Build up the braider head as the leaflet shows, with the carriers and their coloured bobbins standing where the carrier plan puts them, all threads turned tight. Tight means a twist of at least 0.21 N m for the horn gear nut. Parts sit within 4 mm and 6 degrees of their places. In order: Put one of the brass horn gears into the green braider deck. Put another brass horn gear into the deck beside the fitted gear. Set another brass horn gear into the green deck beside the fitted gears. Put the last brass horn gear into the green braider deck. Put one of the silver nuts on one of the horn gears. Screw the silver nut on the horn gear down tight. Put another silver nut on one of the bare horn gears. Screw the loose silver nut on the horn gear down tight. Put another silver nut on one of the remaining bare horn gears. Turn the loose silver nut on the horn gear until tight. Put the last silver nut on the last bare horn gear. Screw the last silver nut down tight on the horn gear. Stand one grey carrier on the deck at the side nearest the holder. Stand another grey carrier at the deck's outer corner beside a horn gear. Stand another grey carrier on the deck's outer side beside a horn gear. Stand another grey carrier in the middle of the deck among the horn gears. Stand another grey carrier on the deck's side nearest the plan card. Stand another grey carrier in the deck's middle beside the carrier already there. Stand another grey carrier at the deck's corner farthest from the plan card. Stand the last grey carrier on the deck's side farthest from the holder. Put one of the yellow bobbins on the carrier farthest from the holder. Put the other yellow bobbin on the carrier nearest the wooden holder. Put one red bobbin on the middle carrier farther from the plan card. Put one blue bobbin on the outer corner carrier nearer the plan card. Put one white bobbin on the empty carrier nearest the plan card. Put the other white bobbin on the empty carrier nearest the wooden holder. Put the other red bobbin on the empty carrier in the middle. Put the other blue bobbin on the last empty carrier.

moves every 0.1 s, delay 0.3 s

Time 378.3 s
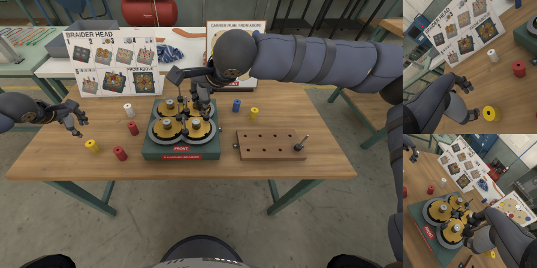C552 R496581344500600500462500593017t515531624i524564625m506563625r490543556l478542551e586538313 L389614350500600499520499402045t515483624i524424626m506424625r490460566l479461560e362552253 E500552

R461529502500513500500
R463534502500513500500e452516502
R465535501501512500500e455524499
R471532501501510500500e462529496
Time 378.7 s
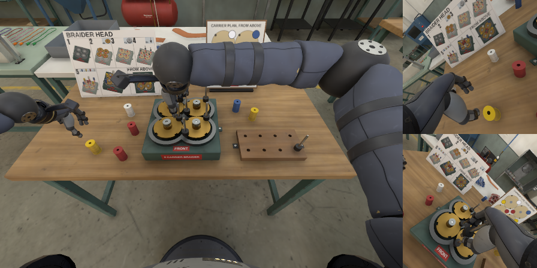C552 R476587345500600500481500598017t515531624i524564625m506563625r490543556l478542551e562539319 L389614350500600499520499402045t515483624i524424626m506424625r490460566l479461560e362552253 E500552

R478528501500508500500e471525495
R487518501500505501500
R494509500501502501500
R498504499501501500500
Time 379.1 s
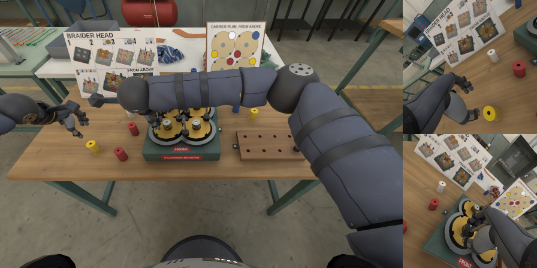C552 R459604346501600500501500600017t515531624i524564625m506563625r490543556l478542551e539552318 L389615350500600499520499402045t515483624i524424626m506424625r490460566l479461560e362552253 E500552

hold
hold
hold
R501500501500500501500t501522492
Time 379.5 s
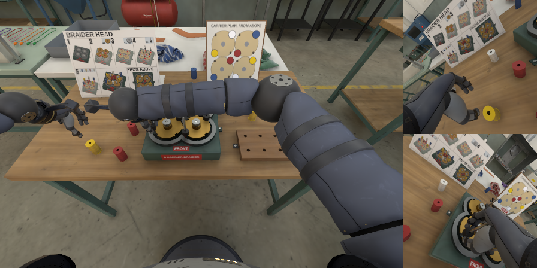C552 R456608346500600500505500600017t515531624i524564625m506563625r490543556l478542551e536554318 L389614350500600499520499402045t515483624i524424626m506424625r490460566l479461560e361552253 E500552

R501500501499500502500
R501502500499500502500
R501504500499500502500
R501505500
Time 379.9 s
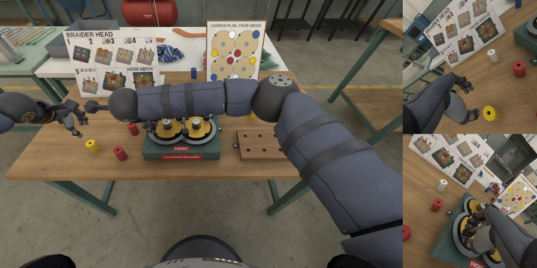C552 R456608346500600500505500600017t515531624i524564625m506563625r490543556l478542551e537554318 L389614350500600499520499402045t515483624i524424626m506424625r490460566l479461560e362552253 E500552

R501505500e504508500
R502504501e503513499 Le499498500
R502503502e503511499
R502505501 L500499500
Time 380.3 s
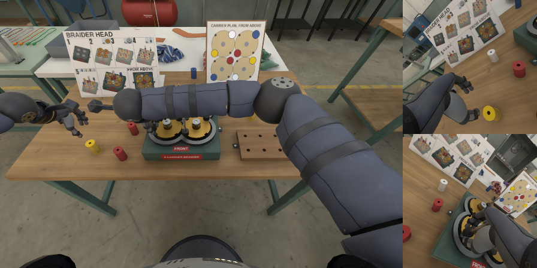C552 R457610346497600499505501600017t515531624i524564625m506563626r490543556l478542551e538555318 L389614350500600499520499402045t515483624i524424626m506424625r490460566l479461560e362552253 E500552

R501507500
R501508500
R501509500
R501508500
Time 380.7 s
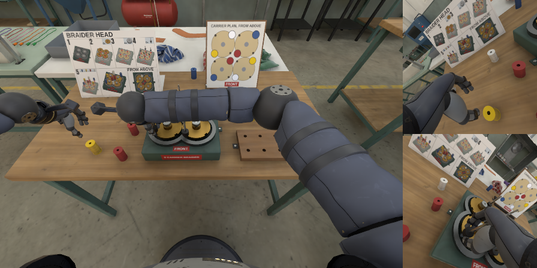C552 R457612347497600499505501600017t515531624i524564625m506563626r490543556l478542551e539560318 L389614350500600499520499402045t515483624i524424626m506424625r490460566l479461560e361552253 E500552

R501505500
R500503500
hold
hold
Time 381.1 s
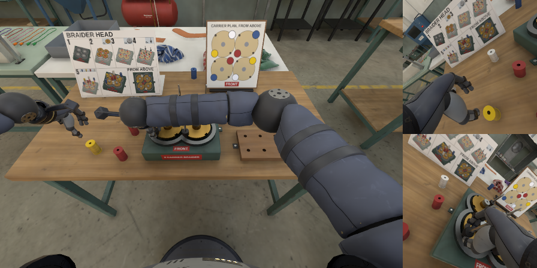C552 R457616347497600499505501600017t515531624i524564625m506563625r490543556l478542551e539562317 L389614350500600499520499402045t515483624i524424626m506424625r490460566l479461560e362552253 E500552

Rt500512497i499494499m500494498 L502502498500498500500t500504500i500495500m500495500
Rt500501500i500500501m500500501 L504504495500496500500
R501502500499500501500t500499500i500502500m500502500 L506508490500493500500t500504500
R501501500t500498500i500503500m500503500 L508512486500491500500
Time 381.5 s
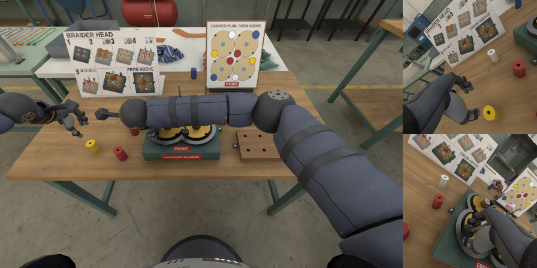C552 R457616347497600499505501600017t515530624i524564625m506562625r490543556l478542551e538562317 L389614350500600499521499402045t515483624i524424626m507423625r490460566l479461560e361552253 E500552

R501498500t500497499i500505499m500505500 L508515485500491500500
R500493500t500493500i500509500m500510501r500499502l500499501 L507514488500492500500
R500481500t500490500i500510500m500512500r500496504l501497503 L505510492500495500500
R500470500r500499505l501498505 L503506496500498500500
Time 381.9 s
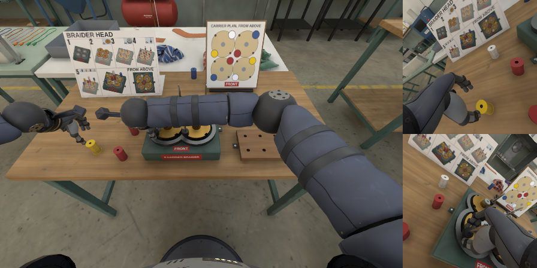C552 R457616347497600499505502600022t515527624i524566626m506564625r490543556l478542551e539563317 L392618345500600500531500405054t515487624i524419626m507419625r490460566l479461560e361552252 E500552

R503461500r500499503l500499503e503477503
R507458499500501500500m500501500r500501505l500500502e504474503
R517464499500503499500l500500502e513471503 Le499498501
R528475498500505499500e521473503
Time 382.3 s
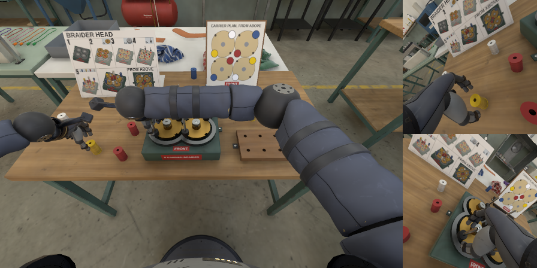C552 R457606347496600498505502600043t515518624i524576626m506576625r490541560l479539555e539559318 L394622342500600500538500407054t515487624i524419626m507419625r490460566l479461560e361553252 E500552

R541486498500508500500r500500502e533486503 Le500500500
R550495498500510500500l500500502e540496502
R554499498500510500500 Le501498501
R554500497499510499500r500499501
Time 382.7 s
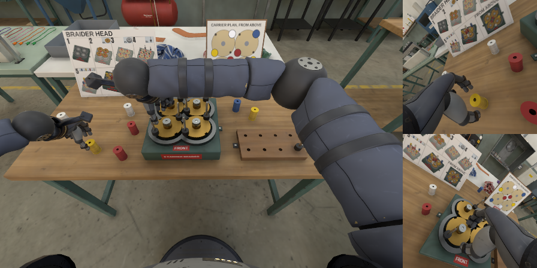C552 R467591346497600499511501599044t515517624i524576626m506577625r490541564l478539557e545546319 L394621342500600500538500407054t515487624i524419626m507419625r490460566l479461560e361552252 E500552

R554500497499510499500l501500501e542492495
R554502497499510499500e543492492
R554500497500510499500e544491489
R555501497500510499500e543485485
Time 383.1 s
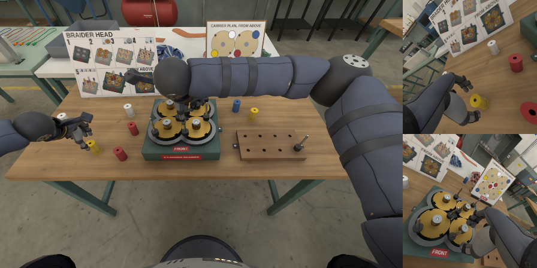C552 R490592345497600500526501597044t515517624i524576626m506577625r490541566l478539559e564545319 L394622342500600500538500407054t515487624i524419626m507419625r490460566l479461560e361553252 E500552

R555500497500510499500e541488483
R554500497499511499500e542495481
R554500497499511499500
R553500497499510499500
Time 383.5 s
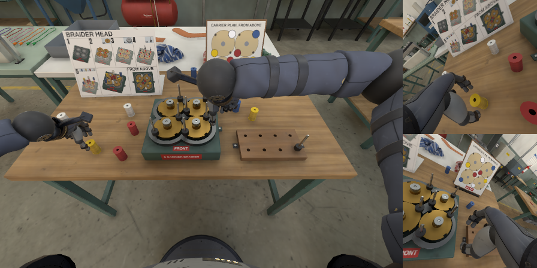C552 R514591344497600501540500592044t515517624i524576626m506577625r490540566l479539559e583540314 L394622342500600500538500407054t515487624i524419626m507419625r490460566l479461560e361552252 E500552

R553500498500510499500
R554500497500510499500
R554500497500510499500e536501468
R554500497500510500500e532500466
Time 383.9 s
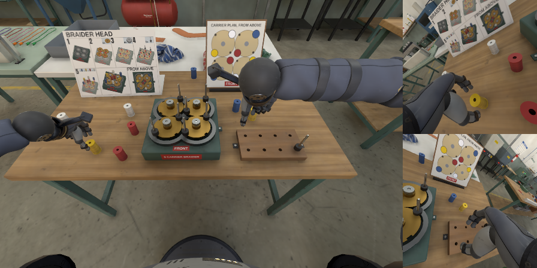C552 R538591342498600500554501584044t515517624i524576626m506577625r490540566l479539559e602539305 L394622342500600500538500407054t515487624i524419626m507419625r490460566l479461560e361552252 E500552

R554500497500510500500
R553501497499510499500
R550505498499510499500
R545512498500511499500
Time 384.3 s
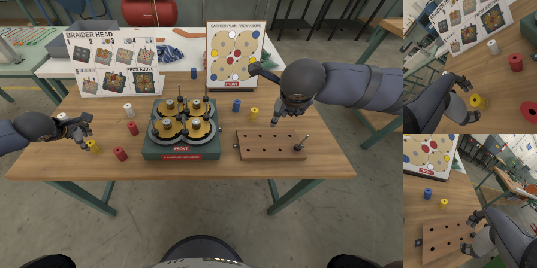C552 R562592341498600501567501575044t515517624i524576626m506577625r490540566l479539559e618541290 L394622342500600500538500407054t515487624i524419626m507419625r490460566l479461560e361553252 E500552

R537524498500510499500
R528533499500509499500e507510488
R519538499500508499500e503509495
R513538499500507499500
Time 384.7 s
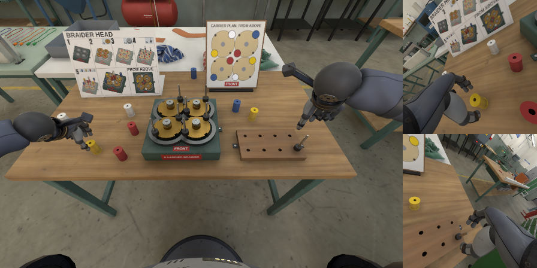C552 R583596340499600500578501563044t515517624i524576626m506577625r490540566l479539559e628544276 L394622342500600500538500407054t515487624i524419626m507419625r490460566l479461560e361553252 E500552

R507534499500504500500
R503528500500502500500
R501523500
R500518500
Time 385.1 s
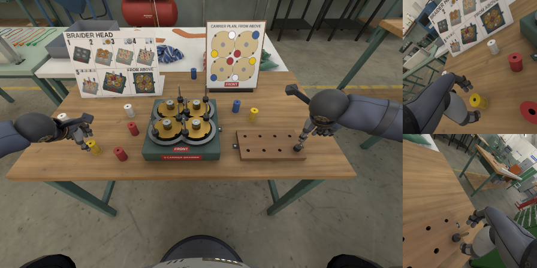C552 R591613339500600499584500554044t515517624i524576626m506577625r490540566l479539559e630550273 L394623342500600500538500407054t515487624i524419626m507419625r490460566l479461560e361553252 E500552

R499512500
R499507500
R500503500
hold
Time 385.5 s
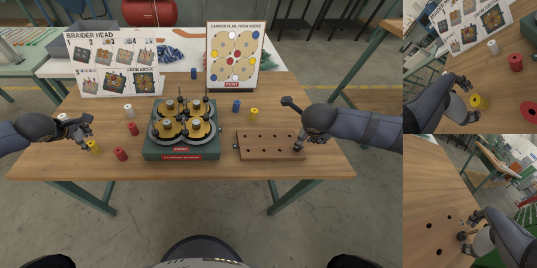C552 R591622339500600499585500553044t515517624i524576626m506577625r490540566l479539559e629553274 L394623342500600500538500407054t515487624i524419626m507419625r490460566l479461560e361553252 E500552

hold
R500503499501500500500t500504500i500495500m500496500
R499506498t500505500m500495500
R499511498t500505500i500495500m500495500
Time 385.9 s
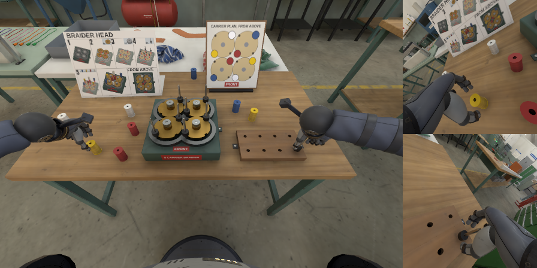C552 R591624339500600499585500553044t515517624i524576626m506577625r490540566l479539559e629554275 L394623342500600500538500407054t515487624i524419626m507419625r490460566l479461560e361553253 E500552

R499514499t500504500i500494500m500495500
R500513500t500504500i500495500m500495500
R501510500t500504500i500494500m500495500
R500505500t500504500i500494500m500495500
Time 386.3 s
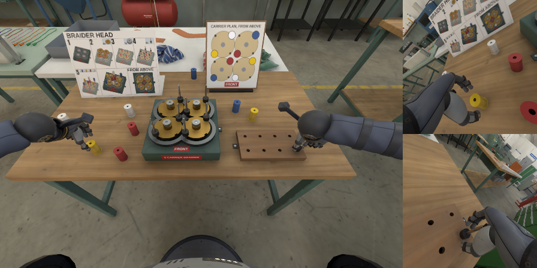C552 R591628339500600500585500553033t515522624i524570626m506571625r490540566l479539559e628556275 L394623342500600500538500407054t515487624i524419626m507419625r490460566l479461560e361553253 E500552

Rt500504500i500494500m500495500
Rt500504500i500494500m500495500
R500500499t500505500i500499500m500495500
Rt500504499i499496499m500498499
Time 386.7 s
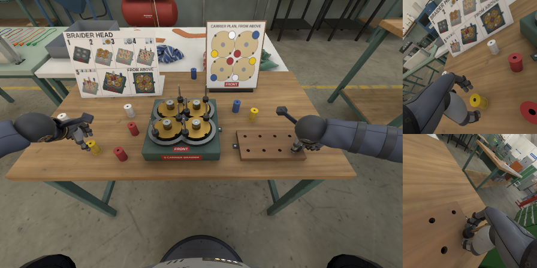C552 R591631339500600500585500553024t515526624i524564626m506565625r490540566l479539559e628557276 L394623342500600500538500407054t515487624i524419626m507419625r490460566l479461560e361553252 E500552

Rt501513496i498492497m500494497r500500498l500500499
Rt502521493i498488496m500490495r500500497l500500497
Rt501517495i499490496m500492496l501500497
Rr500500497
Ri498490497r500500497l501501498
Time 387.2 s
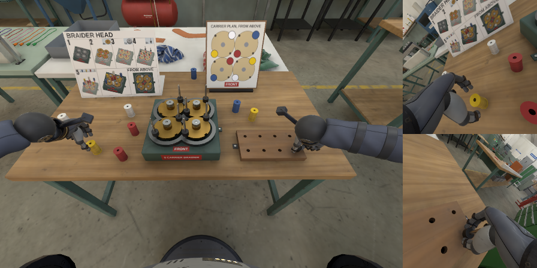C552 R591631339500600500585500553020t515528624i524562626m506563626r490540566l479539559e628557275 L394623342500600500538500407054t515487624i524419626m507419625r490460566l479461560e361553252 E500552

Ri498491497l500500498
R500499500r500500497l500500498
R500497500r500500497l500500498
R500493500
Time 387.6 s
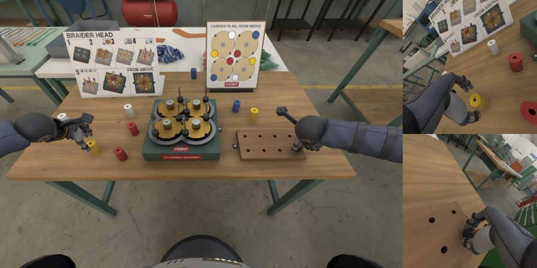C552 R591631339500600500585500553018t515529624i524562625m507563625r490540562l479539556e628557275 L394623342500600500538500407054t515487624i524419626m507419625r490460566l479461560e361553252 E500552

R500485500
R499478500500499500500r500501498l500501498
R498469500500498500500t502517495i498490497m499492497
R496461501500496500500t502520494i498489497m499491497
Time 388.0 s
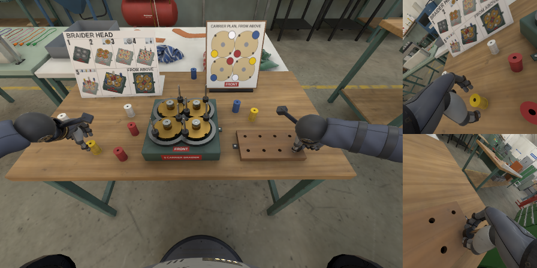C552 R591630339500600500585500553018t515529624i524562625m507563625r491540559l479540553e628556275 L394623342500600500538500407054t515487624i524419626m507419625r490460566l479461560e361553252 E500552

R494454502500494500500t502522493i498488496m499490496r499501499l500501499
R492450501500493500500t502523492m499489495e502483496 Le499500500
R491448501500492500500i498487495r499502499e501481497
R490448502500491500500
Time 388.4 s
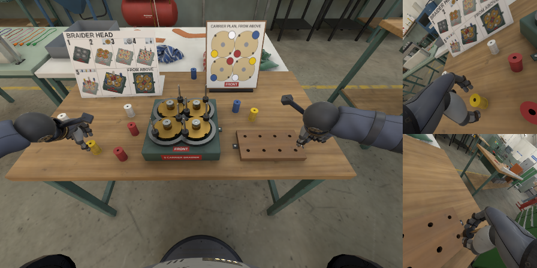C552 R590617339500600500583500556018t515529624i524562625m506562625r491541557l479541551e630553273 L394623342500600500538500407054t515487624i524419626m507419625r490460566l479461560e361553252 E500552

R486454504500492500500
R479462505500492500500
R469474508500491500500
R460484511500491500500
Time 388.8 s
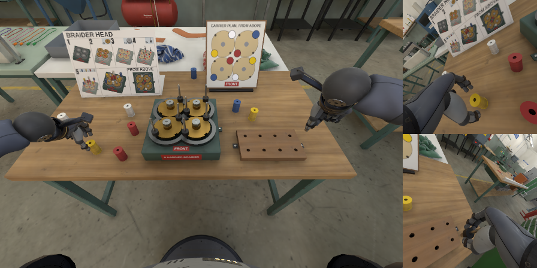C552 R586594340500600501575500566017t515529624i525561625m505562625r490542556l478541551e630545271 L394622342500600500538500407054t515487624i524419626m507419625r490460566l479461560e361552252 E500552

R454493512500492500500e475488535
R450498513500492500500
R448499513500492500500
R448500513500492500500
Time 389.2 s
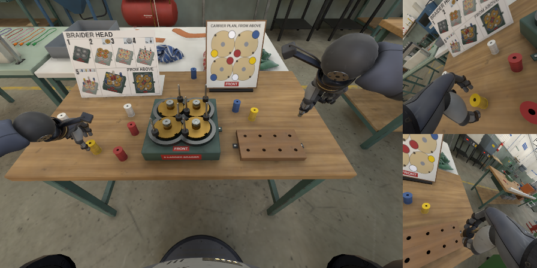C552 R573581343500600501566499575017t515529624i525561625m505562625r490543556l478541551e625541281 L394622342500600500538500407054t515487624i524419626m507419625r490460566l479461560e361552253 E500552

R449500513500492500500e464494532
R449500513500491500500e462494529
R448499512500491501500e462496526
R448499512500492501500e460497524
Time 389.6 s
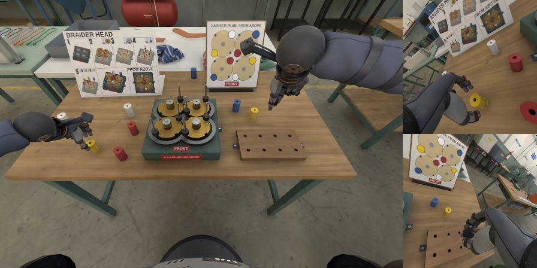C552 R548581350500600500555500584017t515529624i525561625m505562625r490543556l478541551e607536300 L394622342500600500538500407054t515487624i524419626m507419625r490460566l479461560e361552252 E500552

R449499513501492500500e460497521
R449500513501491500500e460499518
R449500513500491501500e457500516
R449499512500492501500e457499513
